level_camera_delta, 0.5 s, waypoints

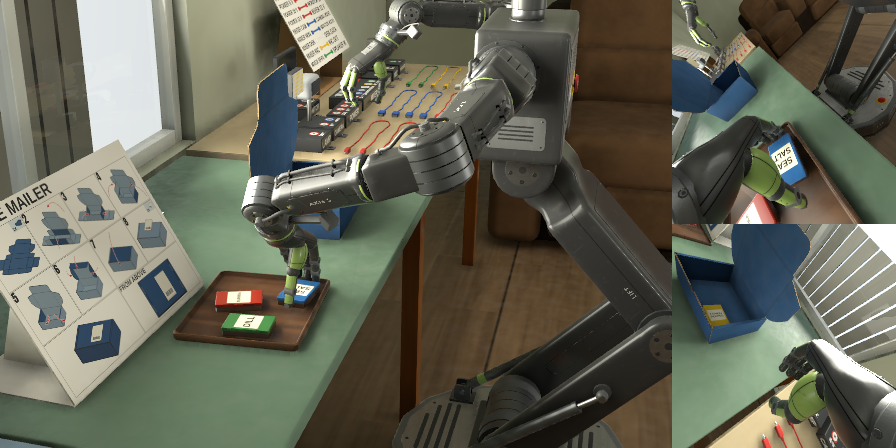R 68 541 2150, 1 100 1, -95 1 -31, 40, tips 15 19 124, 21 74 125, 4 74 125, -12 75 122, -28 77 109. L -67 697 1449, 0 100 0, -35 0 -94, 94, tips 15 7 124, 21 -101 126, 4 -101 125, -13 -101 121, -28 -101 104. Base. Camera 727, 0 37 93, 100 1 0

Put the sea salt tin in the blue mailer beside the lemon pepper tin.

R500500500500500500501t500500500i500500500m499500500r500500500l500500500 L501508506500500500499t500500500i500500500m500500500r500500500l500500500 B500500500
